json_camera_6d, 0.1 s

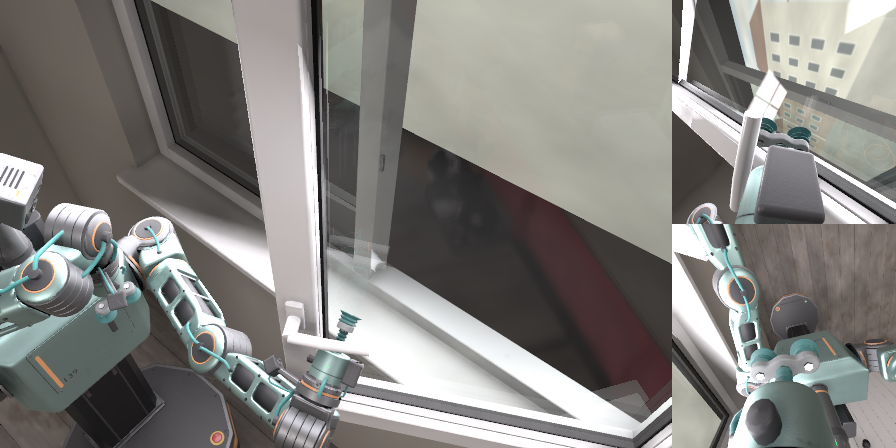R -355 132 923, 0 64 77, -63 59 -50, 40. L 23 137 858, 39 -92 10, 10 15 98, 40. Camera 2160, 0 -64 -77
{"right": {"position": [-0.355, 0.132, 0.923], "rotation": [0.774, 0.486, -0.406, -0.633, 0.593, -0.497], "gripper": 0.040}, "left": {"position": [0.023, 0.137, 0.858], "rotation": [0.916, 0.370, -0.152, 0.104, 0.146, 0.984], "gripper": 0.040}}

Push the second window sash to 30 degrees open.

{"right": {"position": [-0.355, 0.132, 0.923], "rotation": [0.774, 0.486, -0.406, -0.634, 0.593, -0.497], "gripper": 0.040}, "left": {"position": [0.023, 0.139, 0.862], "rotation": [0.917, 0.370, -0.152, 0.105, 0.146, 0.984], "gripper": 0.040}}
